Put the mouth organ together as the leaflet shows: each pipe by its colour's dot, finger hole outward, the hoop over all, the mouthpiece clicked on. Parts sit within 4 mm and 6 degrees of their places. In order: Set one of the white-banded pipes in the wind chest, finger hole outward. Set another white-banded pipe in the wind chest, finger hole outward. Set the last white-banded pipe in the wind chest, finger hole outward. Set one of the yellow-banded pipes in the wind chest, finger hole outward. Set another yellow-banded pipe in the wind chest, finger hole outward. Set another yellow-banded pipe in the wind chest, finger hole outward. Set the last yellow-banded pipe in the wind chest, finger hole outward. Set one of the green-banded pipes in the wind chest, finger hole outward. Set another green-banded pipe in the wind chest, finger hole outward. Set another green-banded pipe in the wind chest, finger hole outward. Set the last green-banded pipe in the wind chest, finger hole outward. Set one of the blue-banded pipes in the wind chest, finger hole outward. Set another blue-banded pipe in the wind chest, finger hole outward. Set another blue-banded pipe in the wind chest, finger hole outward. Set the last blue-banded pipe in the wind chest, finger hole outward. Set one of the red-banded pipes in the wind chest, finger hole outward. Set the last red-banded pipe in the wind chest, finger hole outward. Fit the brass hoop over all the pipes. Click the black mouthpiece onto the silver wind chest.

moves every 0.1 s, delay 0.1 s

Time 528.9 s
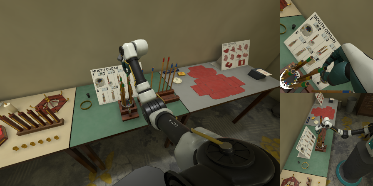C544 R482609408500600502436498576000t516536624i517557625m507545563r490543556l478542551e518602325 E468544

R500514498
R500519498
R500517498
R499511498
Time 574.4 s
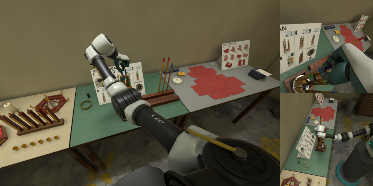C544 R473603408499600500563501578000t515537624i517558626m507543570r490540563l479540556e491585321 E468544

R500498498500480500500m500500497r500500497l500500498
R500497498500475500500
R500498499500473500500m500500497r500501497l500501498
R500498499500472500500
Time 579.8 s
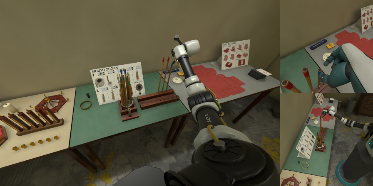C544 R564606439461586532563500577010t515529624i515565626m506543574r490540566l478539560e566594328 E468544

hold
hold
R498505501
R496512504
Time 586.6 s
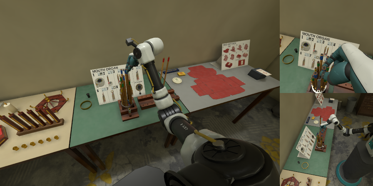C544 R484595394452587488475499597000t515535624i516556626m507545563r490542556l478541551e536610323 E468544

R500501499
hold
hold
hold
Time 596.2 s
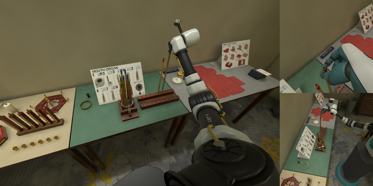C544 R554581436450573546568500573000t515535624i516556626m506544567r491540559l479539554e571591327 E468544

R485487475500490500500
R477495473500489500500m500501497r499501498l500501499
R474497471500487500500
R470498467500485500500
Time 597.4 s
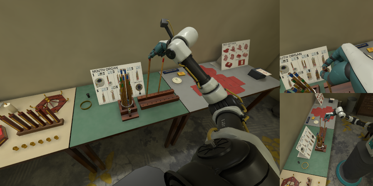C544 R511577399433573510514499599000t515536624i517556626m507545563r490543556l478541551e576596321 E468544

R453498476500488500500
R461498480500490500500
R467499483500492500500
R470501485500493500500
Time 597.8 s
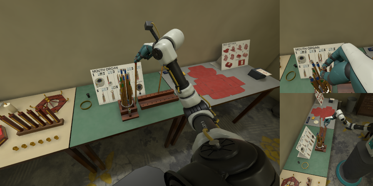C544 R494577390432573499498499600000t515536624i517556626m507545563r490543556l478541551e557605324 E468544

R473502487499495500500t503510497
R482502491
R492499495500499500500
hold
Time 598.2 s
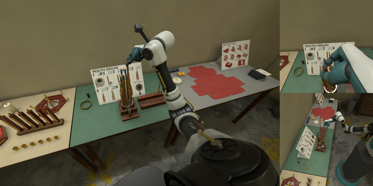C544 R486578386432573495492500600000t516536624i517556626m507545563r490543556l478541551e547609323 E468544

hold
hold
hold
R497499500
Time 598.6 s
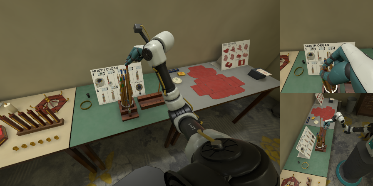C544 R486578385432573495492500600000t516536624i517556626m507545563r490543556l478541551e547609323 E468544

R496499502
R496500503501501500500
R497499502
R497500502
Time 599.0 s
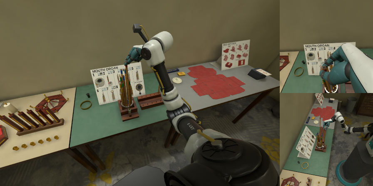C544 R485578387432573496493499600000t516536624i517556626m507545563r490543556l478541551e545609323 E468544

R497499502501500500500
R497500502
R497499502
R497499502501501500500
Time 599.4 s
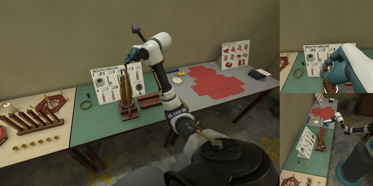C544 R484579388432573496493499600000t516536624i517556626m507545563r490543556l478541551e543609323 E468544

R497499502
hold
hold
hold
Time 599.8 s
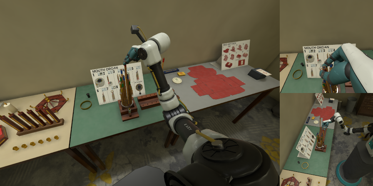C544 R483579389432573497494498600000t516536624i517556626m507545563r490543556l478541551e541610323 E468544

R499498499
R498498501
R497499502501500499500
hold
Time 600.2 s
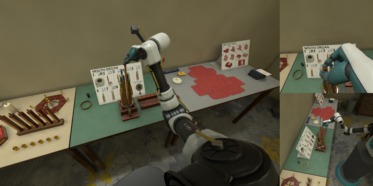C544 R483579390432573497494498600000t516536624i517556626m507545563r490543556l478541551e540609323 E468544

R498499501
R498498501
R498498501
R498499501
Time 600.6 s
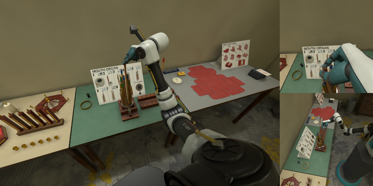C544 R482579391432574498494497600000t516536624i517556626m507545563r490543556l478541551e539609323 E468544

R498499501501499500500
R498498501t501510497
hold
R499498499
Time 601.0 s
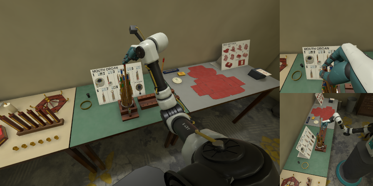C544 R482580392432574498493497600000t516536624i517556626m507545563r490543556l478541551e539609324 E468544

hold
hold
hold
R500498497
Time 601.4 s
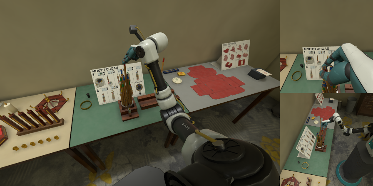C544 R481580392432574498493496600000t516536624i517556626m507545563r490543556l478541551e538609324 E468544

R501499496
hold
R500498497
hold
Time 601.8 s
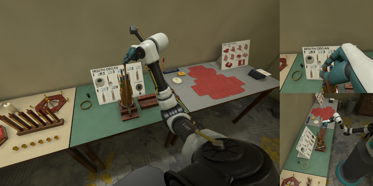C544 R482580392432574498493496600000t516536624i517556626m507545563r490543556l478541551e539609323 E468544

hold
hold
R499499498
R499500498
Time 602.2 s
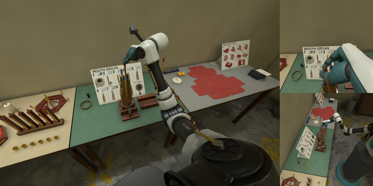C544 R482580392432574498493496600000t516536624i517556626m507545563r490543556l478541551e539609323 E468544

R499501498
hold
R499500497
R499500497
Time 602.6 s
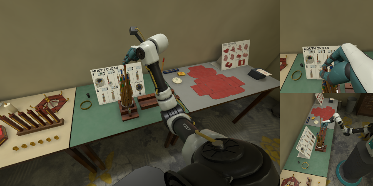C544 R482580392432574498493496600000t516536624i517556626m507545563r490543556l478541551e539610323 E468544

hold
hold
hold
R500506499
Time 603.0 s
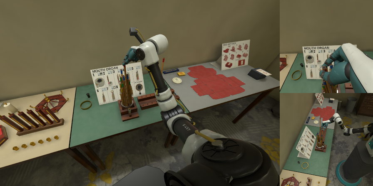C544 R482581391432574498493496600000t516536624i517556626m507545563r490543556l478541551e539610323 E468544

R500514500
R499519501
R499517501499500500500
R499511500
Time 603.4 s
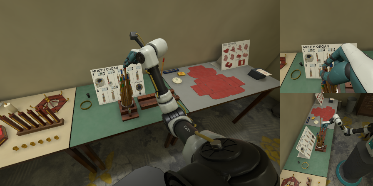C544 R482587392432574498493497600000t516536624i517556626m507545563r490543556l478541551e541613320 E468544

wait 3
R499498498t500505498i500495498
Rt501500500i500499500
Rt500498500i500502500
Rt500496500i500504500
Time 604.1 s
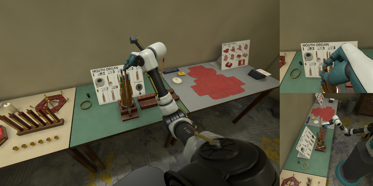C544 R482589392432574497493498600002t516534624i516557626m507545563r490543556l478541551e541614319 E468544

Rt499494500i499508499m500500502r500499502l500499501
Rt499496500i499506499m500497504r500497503l501497503
Rt499500500i499503500m500500505r500498506l501498505
Rm500500504r500499504
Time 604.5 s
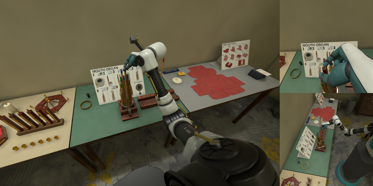C544 R482589392432574497493498600009t515529624i516564625m507543566r490540559l479539553e541614319 E468544

R501491498t500499500i500501500m500502505l500500502
R503479499t500499500m500500506r500500502l500500502
R513473505501503498500m500499504
R529478515500508494500m500499503r500500502
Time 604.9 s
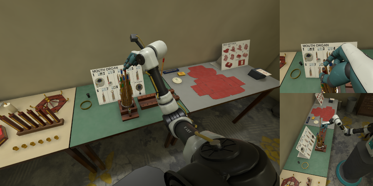C544 R482584392432574497493497600010t515529624i516565625m507544573r490540563l479539557e542610322 E468544

R544488525500513490500i499499500r500500502l500500502
R551497531499516488500r500500502
R554502533498518488500r500500502
R553503533498518488500
